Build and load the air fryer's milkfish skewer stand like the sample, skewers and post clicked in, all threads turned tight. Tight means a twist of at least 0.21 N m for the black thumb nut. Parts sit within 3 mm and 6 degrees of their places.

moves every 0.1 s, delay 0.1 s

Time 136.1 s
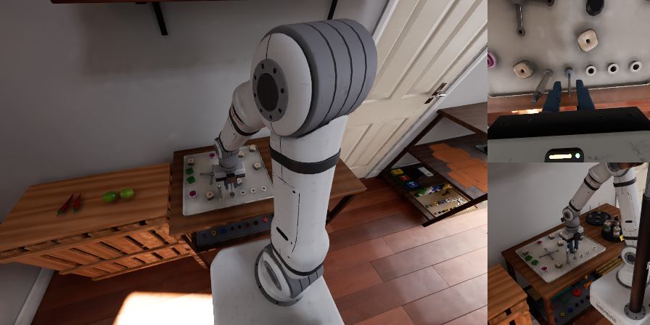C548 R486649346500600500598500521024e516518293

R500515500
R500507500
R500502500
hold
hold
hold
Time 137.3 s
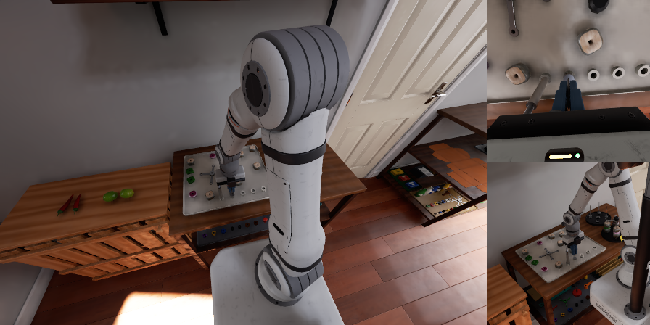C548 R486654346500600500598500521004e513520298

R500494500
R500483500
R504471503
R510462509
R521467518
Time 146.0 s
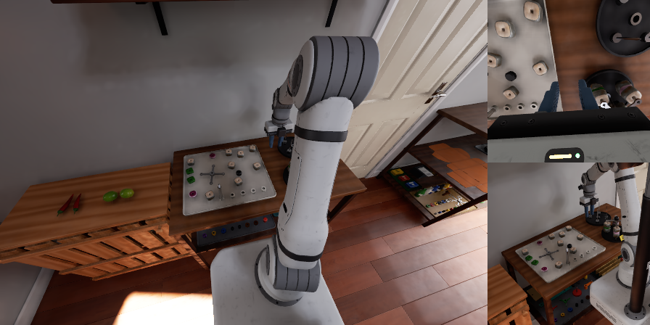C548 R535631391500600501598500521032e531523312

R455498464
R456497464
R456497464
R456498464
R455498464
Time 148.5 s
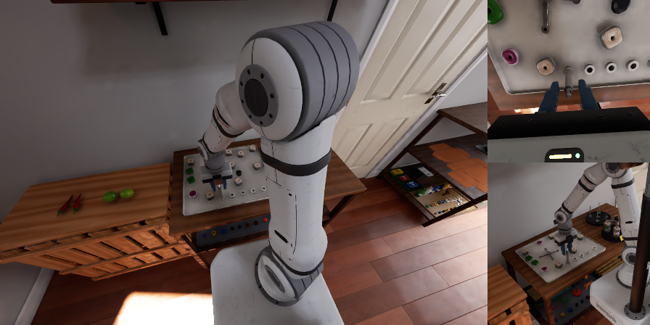C548 R475647343500600500598500521032e512518292

R500516500
R500508500
hold
hold
hold
R500499500500500500468
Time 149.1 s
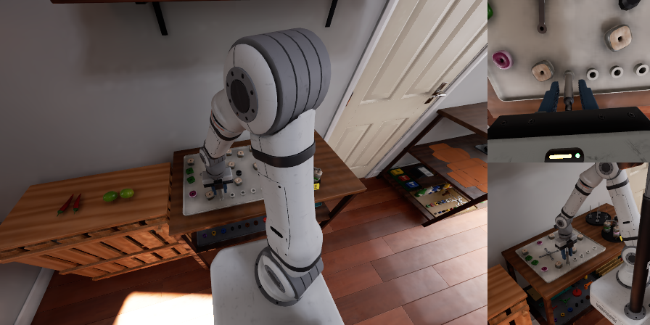C548 R474653343500600500598500521032e508520298

hold
hold
hold
hold
hold
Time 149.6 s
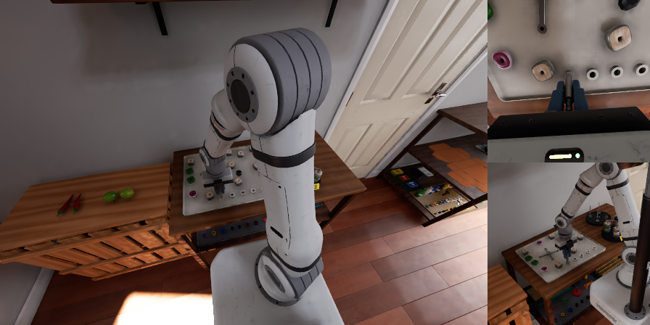C548 R474653343500600500598500521013e508520297

R500493500
R500482500
R504469503
R512460509
R523463519
R535475530
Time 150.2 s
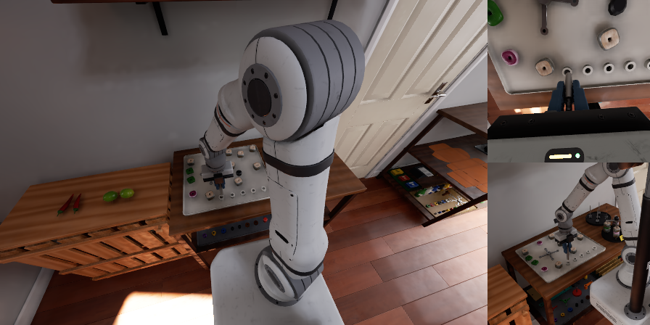C548 R476642345500600500598500522013e514517291

R542487536
R545492539
R545492538
R545492538
R545492539
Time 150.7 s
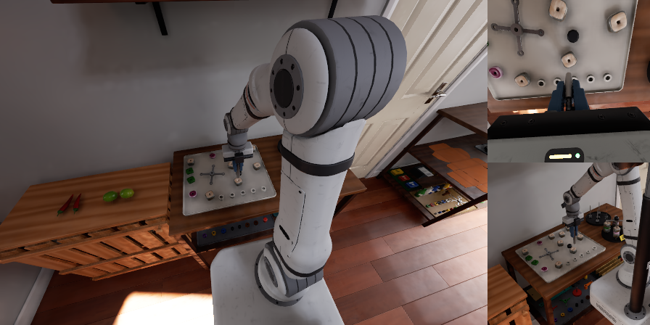C548 R496634361499600500598501521013e521517293

R545492539
R545492539
R545492538
R545492539
R545492539
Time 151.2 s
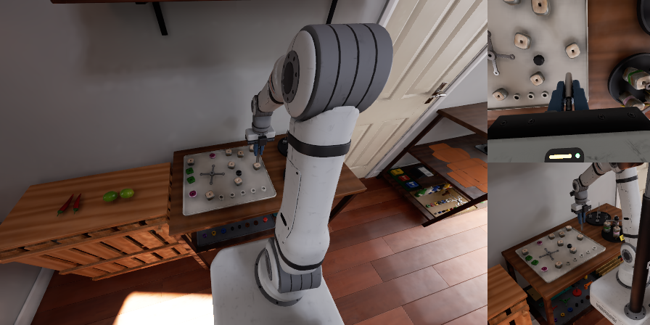C548 R518630380499600500598501521013e526520303

R545492539
R545492538
R544492538
R544491538
R544492538
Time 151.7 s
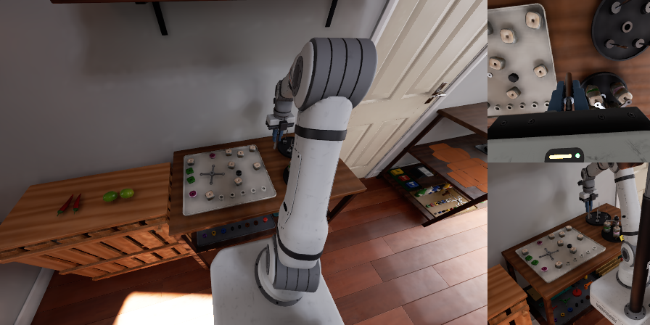C548 R541626399500600500598500521013e533525316

R545493538
R545496538
R545498538
R540504534
R532512527
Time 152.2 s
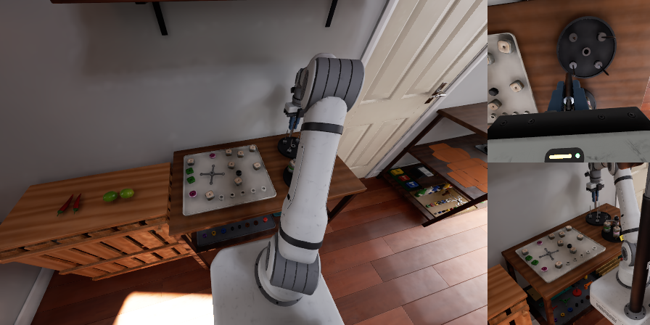C548 R564623418500600500598500522013e543537332

R520521518
R509528509
R503531503
R500533499
R500530499
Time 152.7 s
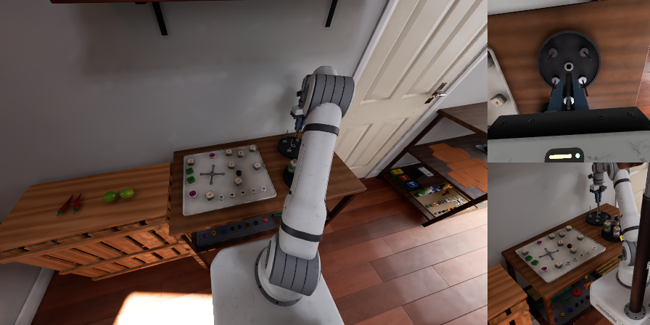C548 R573636426500600500598500521013e549547342

R499528499
R500518500
R500509500
hold
hold
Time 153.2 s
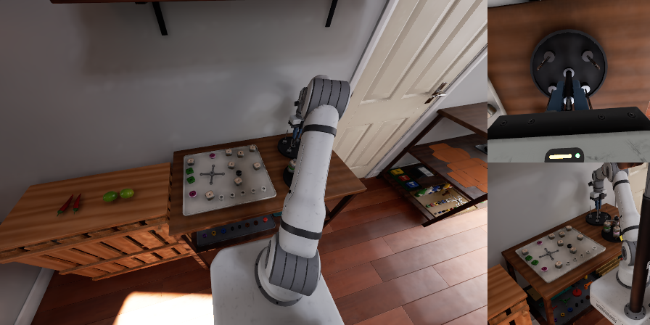C548 R573646426500600500598500521013e550550344

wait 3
R500501499
R500504499
R500506500
R500506500
R500505500
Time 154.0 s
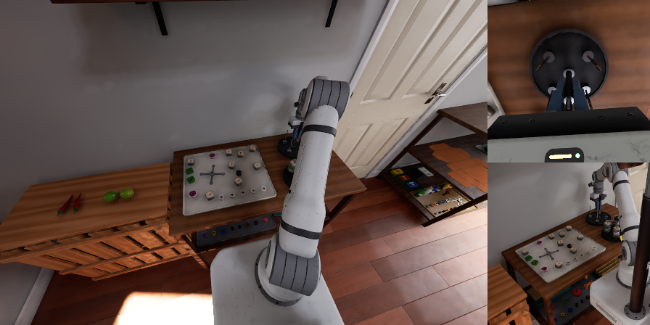C548 R573648426500600500598500521013e550551344

R500505500
R500505500
R500505500
R500505500
R500505500
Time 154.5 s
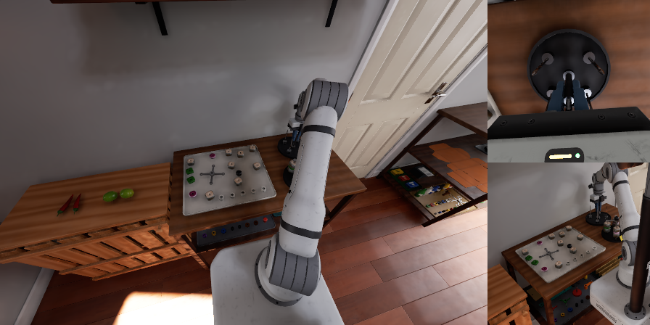C548 R573650426500600500598500521013e550551345

R500506500
R500507500
R500510500
R500512500
R500515500
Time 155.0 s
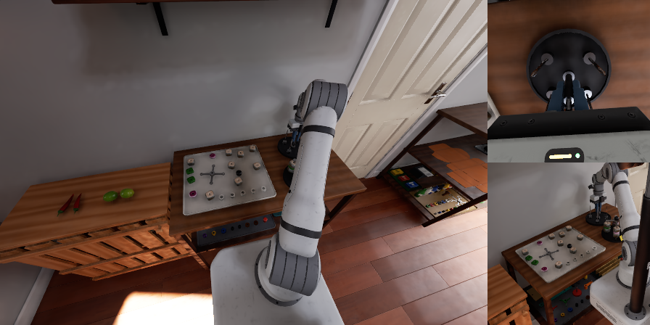C548 R573651427500600501598500521013e550552346

R500517500
R500501502
R500500501
hold
hold
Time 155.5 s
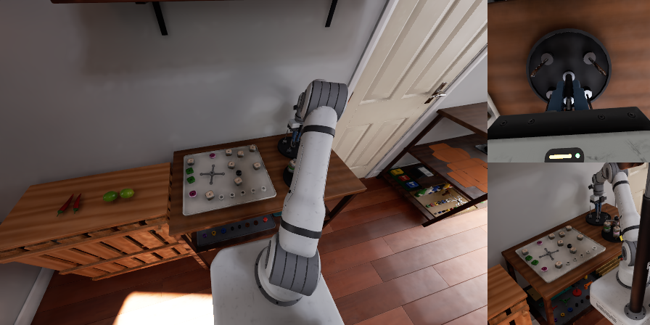C548 R573651426500600500598500521013e550551345

hold
hold
R500499500
R500498500
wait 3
R500498500499500500530
hold
hold
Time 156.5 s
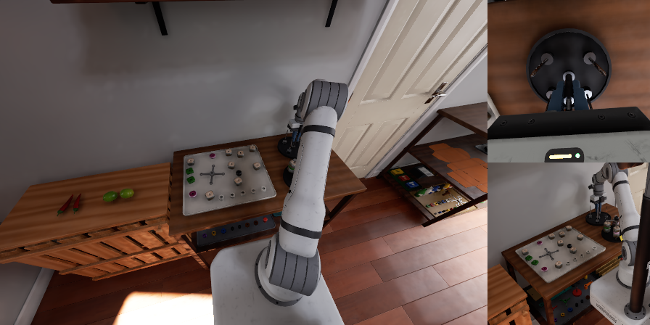C548 R573651426500600500598500521013e550552345

hold
hold
hold
hold
hold
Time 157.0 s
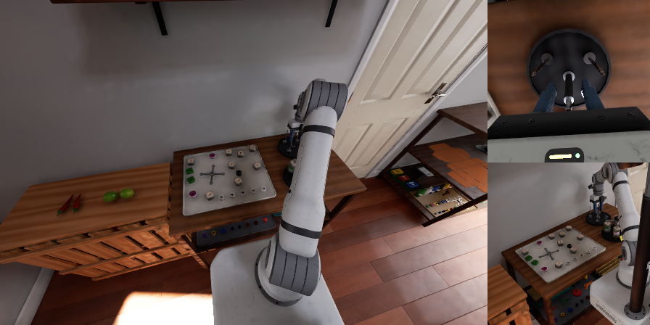C548 R573651426500600500598500521043e550552345

R500495500
R500484500
R499470500
R498457499
R489457499500502500500
R473466498500504500500
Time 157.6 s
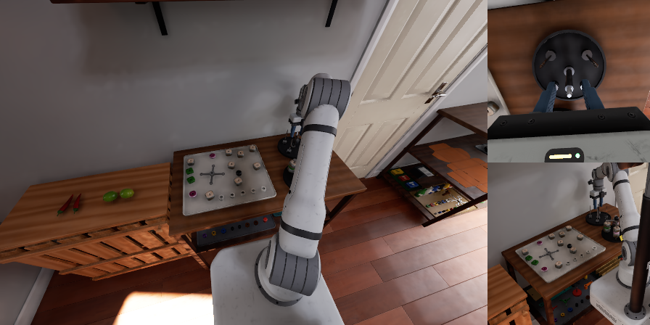C548 R573638426500600500598500521043e548546341

R457483497500506500500
R448497496500507500500
R447509495500508500500
R448516496500508500500
R450520496500507501500
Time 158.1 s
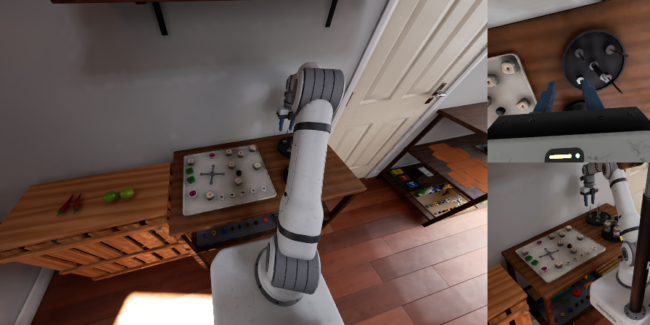C548 R550634425500600500600500510043e537542338

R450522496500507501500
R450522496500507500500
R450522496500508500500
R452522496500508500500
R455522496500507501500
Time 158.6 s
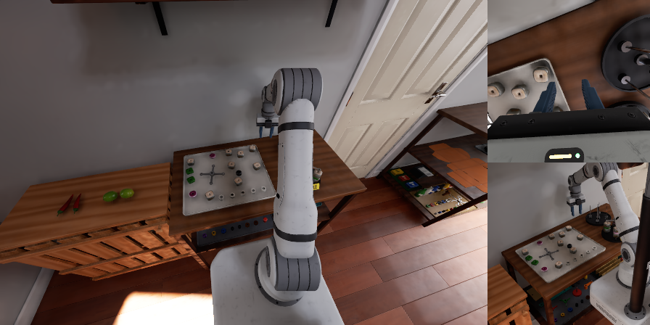C548 R528643423500600500600500498043e528542340

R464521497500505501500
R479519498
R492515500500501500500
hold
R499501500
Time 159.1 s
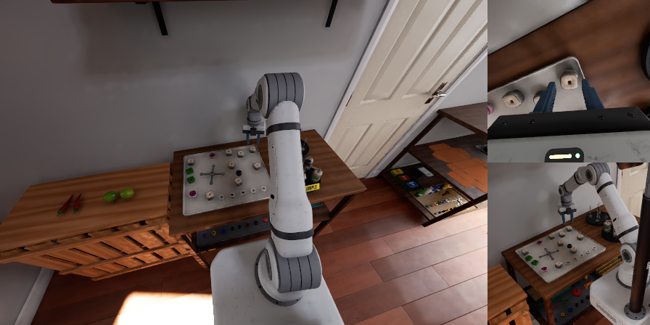C548 R513654422500600500600500491043e521546343

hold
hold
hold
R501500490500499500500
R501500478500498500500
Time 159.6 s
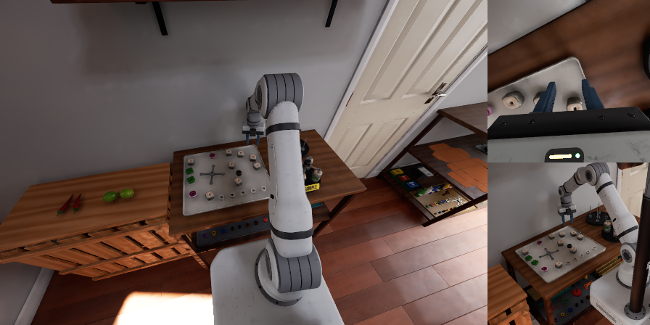C548 R513654422500600500600500491043e521546343

R501499466501497500500
R500499461500496500500
R500500465500496500500
R500500474500497500500
R500500487
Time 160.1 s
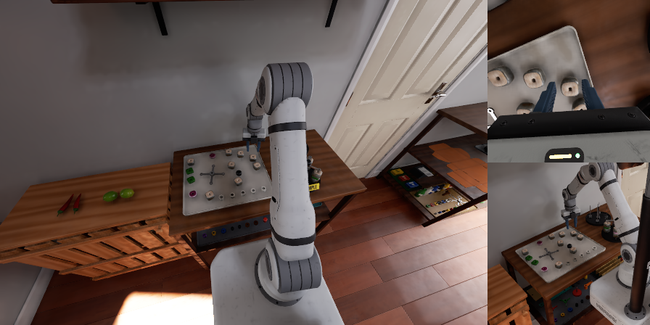C548 R513654407500600500600500496043e521538334

R500500495
hold
hold
hold
R500507500
R500514499499500500500
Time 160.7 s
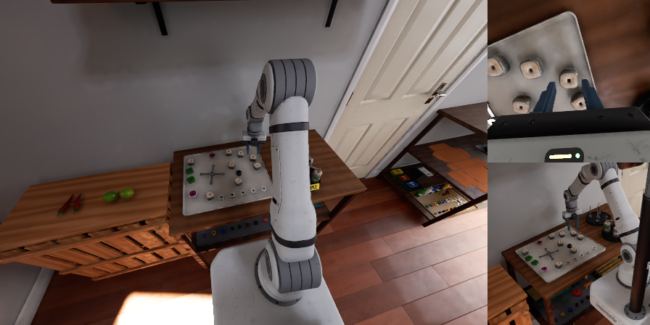C548 R513654404500600501600500497043e521536332

R500517499
R500515499
R500512499
R500511499
R500507500
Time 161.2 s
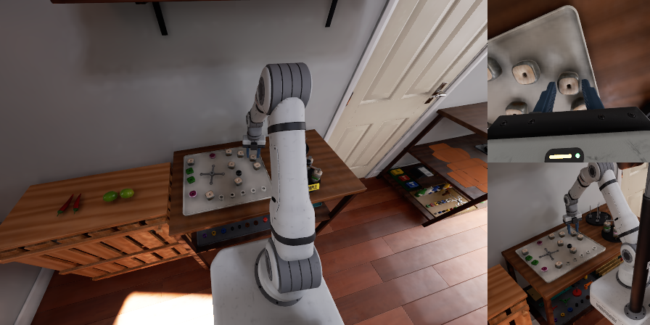C548 R513662403500600500600500497043e521539336

hold
hold
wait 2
R500499500500499500497
R500499500500499500496
hold
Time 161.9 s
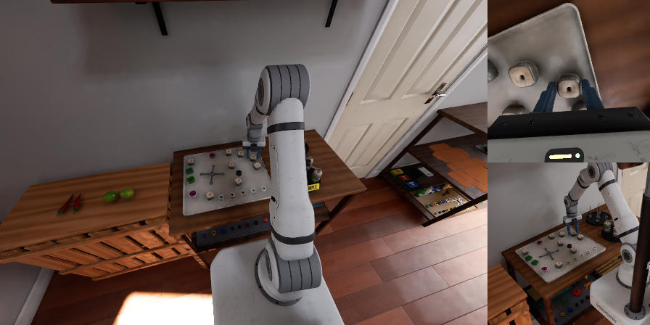C548 R513663403500600500600500497043e521540336

R500500500500500500497
hold
hold
R501494500500500500497
R502482501
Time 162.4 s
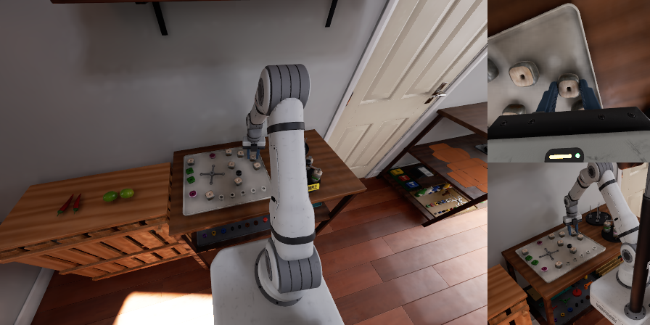C548 R513663403500600500600500498036e521540336

R510471505
R524466512500499500500
R538468519500497500500
R546472523500496500500
R548475524500496500500
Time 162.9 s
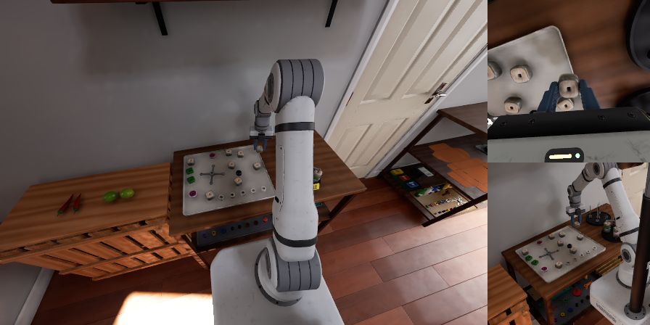C548 R524649409500600500600500500035e525536333

R549476524500497500500
R549476524500497500500
R549475524500497500500
R549476525500496500500
R550478525500496499500
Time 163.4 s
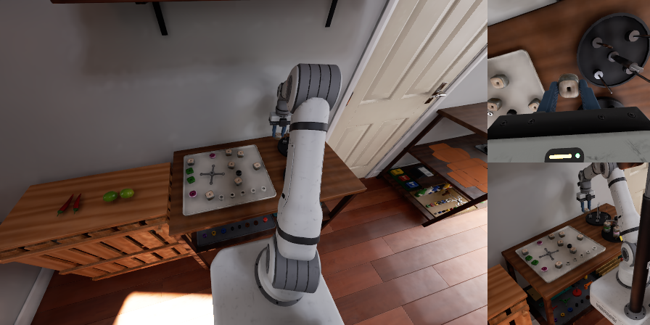C548 R548636421499600499600501506035e536539336

R551481525501496499500
R551484525501497500500
R550489525500497500500
R548494524500497500500
R537502519500497499500
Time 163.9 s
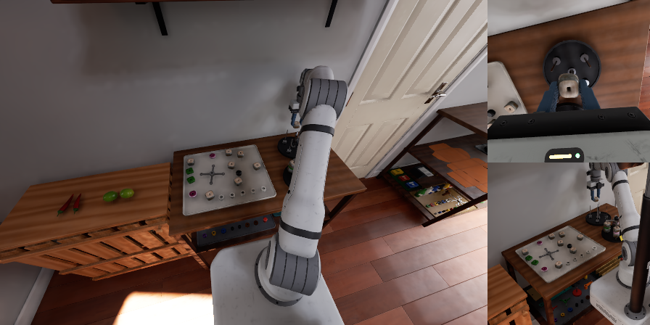C548 R576628434499600499599501513035e551553346

R522511511
R509514505
hold
R501502500
hold
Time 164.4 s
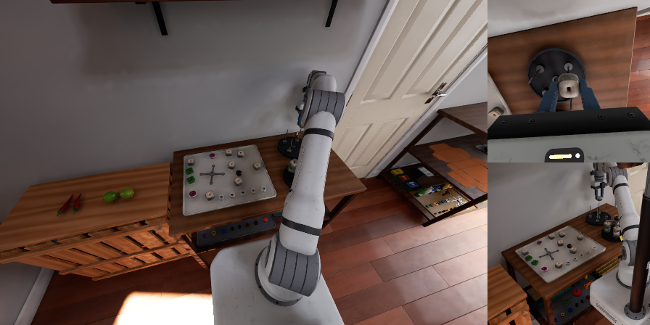C548 R582632437500600499599500515035e554559350

hold
R499505500
R499511500
R499515500
R499516501
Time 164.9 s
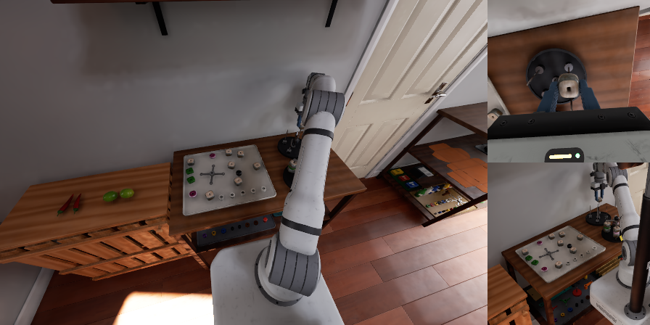C548 R582635437500600500599500515035e554559350

R500521500
R500526500
R500531500
R500531500
R500528500
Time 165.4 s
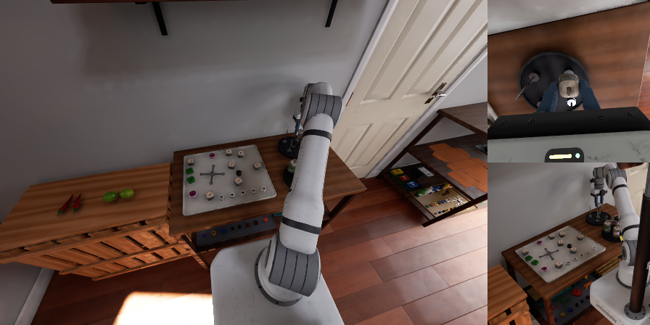C548 R581648438500600499599500514035e554562352

R500521500
R500514500501500500500
R500509500
R500505500
hold
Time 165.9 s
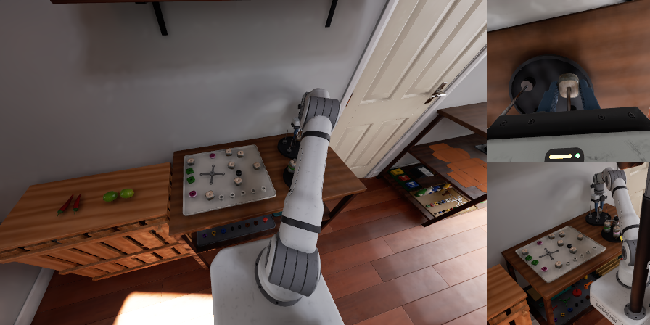C548 R581656438500600500599500515035e555566354

hold
R500501500500500500507
hold
hold
hold
R500492499
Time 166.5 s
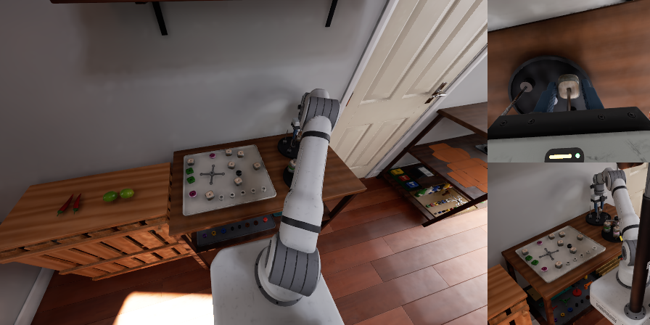C548 R581657438500600500599500515042e555566354

R500481500
R500466500
R499453500
R490450497500502500500
R473459493500504500500
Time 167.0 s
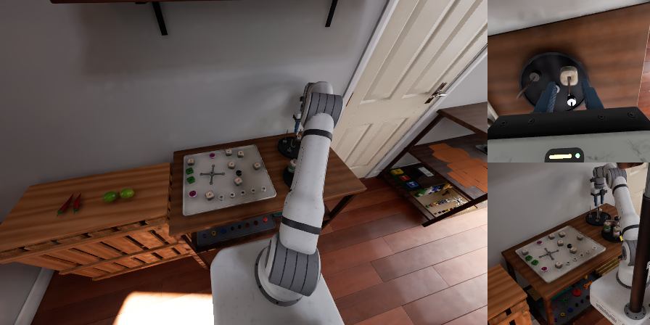C548 R580640437500600500599500514042e553559350

R457476489499507500500
R446490488499508500500
R443501487500509501500
R442506487500510501500
R442508486500510500500
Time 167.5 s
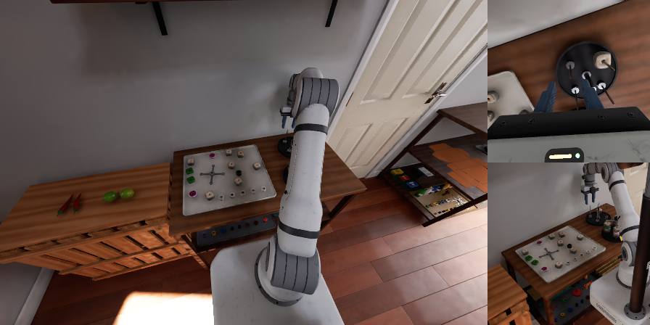C548 R558634432500600500600500501042e544549345

R442509487500509500500
R442510486500509500500
R443510486500510501500
R443510486500510500500
R443510487500509500500
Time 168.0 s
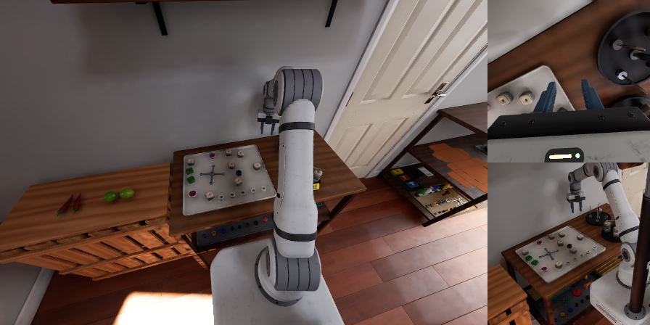C548 R529639426500600500599500484042e530543340

R443510487500509500500
R443510487500509501500
R443509487500510501500
R442509486500510501500
R442510486500509500500
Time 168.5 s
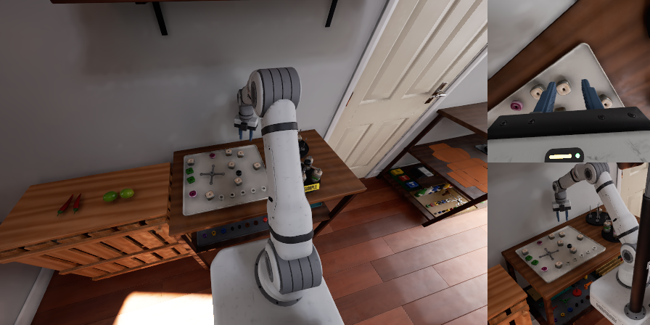C548 R500644419500600500595500468042e517542338

R443510487500509500500
R443510487499509500500
R443510487500510501500
R443510487500509501500
R446510487500509500500
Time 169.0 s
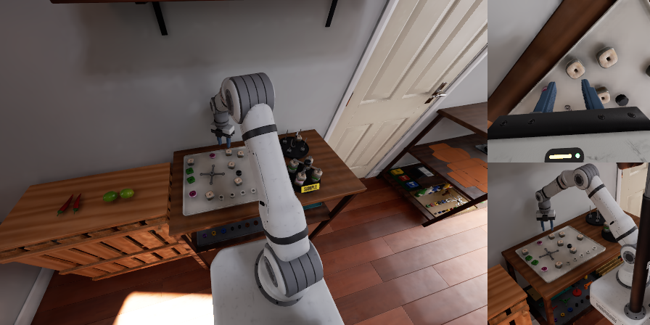C548 R469650412500600500588500452042e500545337

R456512490500507500500
R473515494500504501500
R488514497500502501500
hold
hold
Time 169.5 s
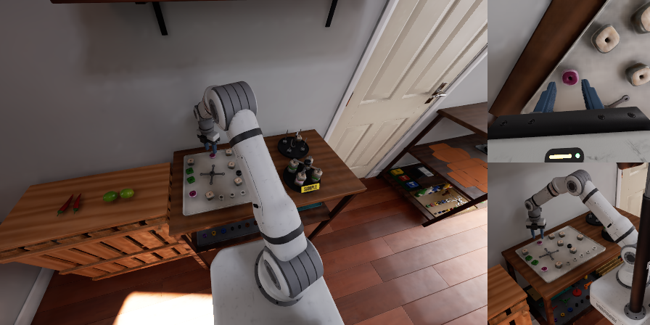C548 R456656409500600500584500445042e493549338

hold
hold
R501508499
R501515498
R501519498
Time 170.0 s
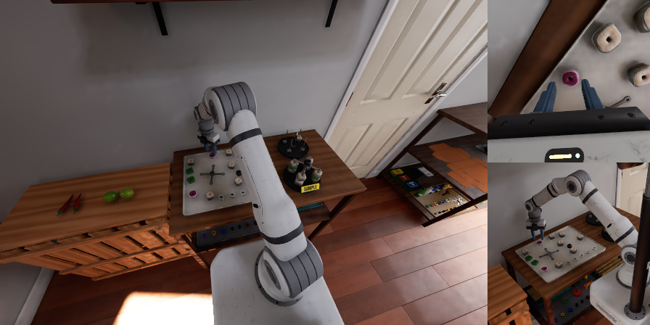C548 R456658409500600500584500446042e493550338

R500517499
R501514499
R500512499
R500507500
hold
